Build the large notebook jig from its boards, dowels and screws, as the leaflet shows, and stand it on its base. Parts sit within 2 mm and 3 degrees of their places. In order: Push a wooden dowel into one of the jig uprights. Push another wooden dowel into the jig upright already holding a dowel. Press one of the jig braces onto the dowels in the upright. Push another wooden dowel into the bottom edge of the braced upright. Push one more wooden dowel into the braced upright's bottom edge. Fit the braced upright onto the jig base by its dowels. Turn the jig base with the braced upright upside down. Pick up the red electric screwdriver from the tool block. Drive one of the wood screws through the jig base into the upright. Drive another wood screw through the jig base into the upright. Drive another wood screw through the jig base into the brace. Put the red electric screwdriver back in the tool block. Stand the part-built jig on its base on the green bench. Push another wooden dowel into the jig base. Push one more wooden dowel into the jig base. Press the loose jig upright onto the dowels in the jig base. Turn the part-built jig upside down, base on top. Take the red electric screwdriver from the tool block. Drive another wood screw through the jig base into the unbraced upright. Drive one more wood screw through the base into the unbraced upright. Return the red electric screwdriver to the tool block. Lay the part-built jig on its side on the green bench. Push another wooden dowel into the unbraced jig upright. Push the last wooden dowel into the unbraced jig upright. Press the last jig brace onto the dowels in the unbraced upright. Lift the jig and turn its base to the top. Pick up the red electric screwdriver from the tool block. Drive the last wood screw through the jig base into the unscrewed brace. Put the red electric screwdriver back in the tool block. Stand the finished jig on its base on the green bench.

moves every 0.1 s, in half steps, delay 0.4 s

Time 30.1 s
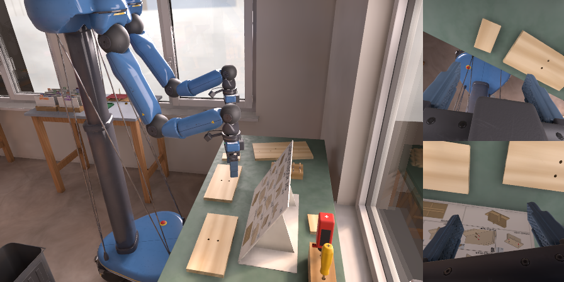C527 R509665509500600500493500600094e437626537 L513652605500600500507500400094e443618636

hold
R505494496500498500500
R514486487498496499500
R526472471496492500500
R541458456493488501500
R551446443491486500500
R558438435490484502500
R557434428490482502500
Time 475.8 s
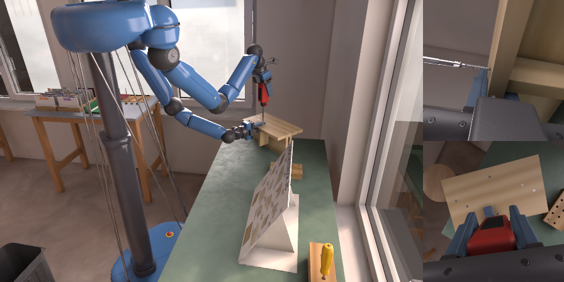C527 R562631633530594516546500411046e497620576 L560678640586500551500600500019e441638621

R498508499
R498508499
R498508499
R498508499
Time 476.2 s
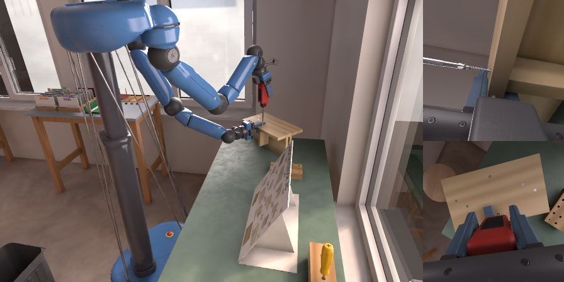C527 R562633633530594516546501411046e497621575 L560678640586500551500600500019e441638621

R496508498
R498496499 L498496499
R498496499
hold
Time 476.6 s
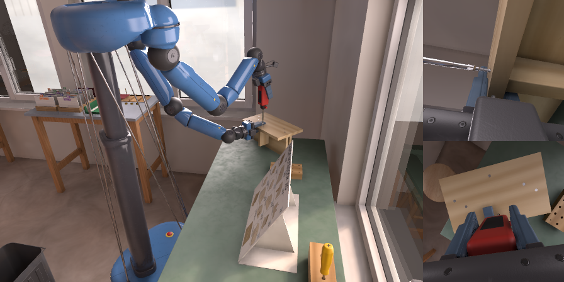C527 R563635633530594517546501411046e496621575 L560678640586500551500600500019e442638621

hold
hold
hold
R498498499
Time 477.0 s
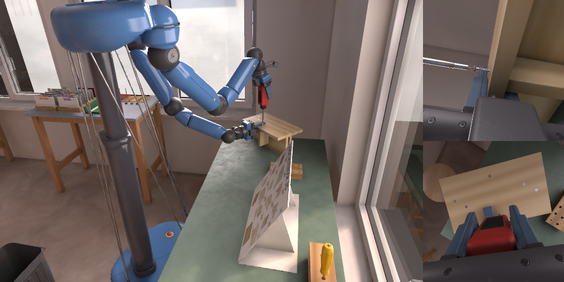C527 R563635633530594516547501411046e496621575 L560678640586500551500600500019e441638621

R498504499
R498510499
R498514499
R498520499
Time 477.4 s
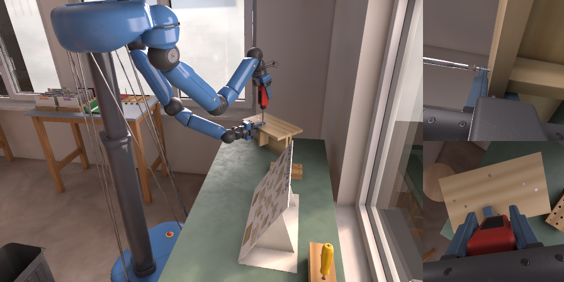C527 R562635633530594516547500412046e496621575 L560678640586500551500600500019e441638621

R498522499
R498524499
R500526500
hold
